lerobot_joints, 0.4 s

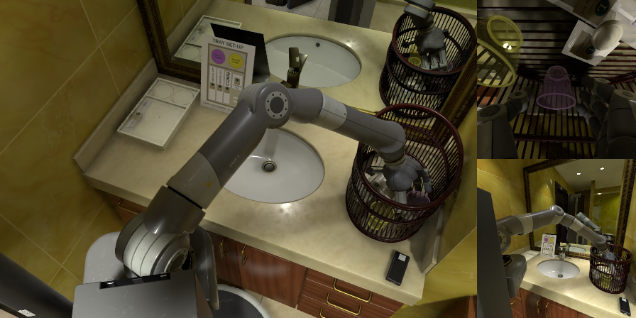R joints 42 72 -42 71 9 37 -42, 253 -730 86, -31 -43 -85, 81 -58 0, 88, tips 0 -57 176, 30 54 178, 0 54 178, -30 54 178. Torso joints 870. Base. Camera -277 -169 1184, 57 -3 -82, -12 -99 -5
{"j1.pos": 41.9, "j2.pos": 72.4, "j3.pos": -42.2, "j4.pos": 71.1, "j5.pos": 8.6, "j6.pos": 37.0, "j7.pos": -41.9, "grip.pos": 58, "thumb_x.pos": 0.0, "thumb_y.pos": -57.0, "thumb_z.pos": 175.9, "index_x.pos": 30.3, "index_y.pos": 54.4, "index_z.pos": 178.3, "middle_x.pos": 0.0, "middle_y.pos": 54.4, "middle_z.pos": 178.3, "ring_x.pos": -30.3, "ring_y.pos": 54.4, "ring_z.pos": 178.3, "t1.pos": 869.8, "forward.pos": 0.0, "left.pos": 0.0, "turn_left.pos": 0.0}

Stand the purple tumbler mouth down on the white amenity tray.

{"j1.pos": 42.1, "j2.pos": 73.7, "j3.pos": -41.9, "j4.pos": 70.4, "j5.pos": 8.9, "j6.pos": 36.4, "j7.pos": -41.1, "grip.pos": 58, "thumb_x.pos": 0.0, "thumb_y.pos": -57.0, "thumb_z.pos": 175.9, "index_x.pos": 30.3, "index_y.pos": 54.5, "index_z.pos": 178.3, "middle_x.pos": 0.0, "middle_y.pos": 54.5, "middle_z.pos": 178.3, "ring_x.pos": -30.3, "ring_y.pos": 54.5, "ring_z.pos": 178.3, "t1.pos": 869.8, "forward.pos": 0.1, "left.pos": 0.0, "turn_left.pos": 0.0}
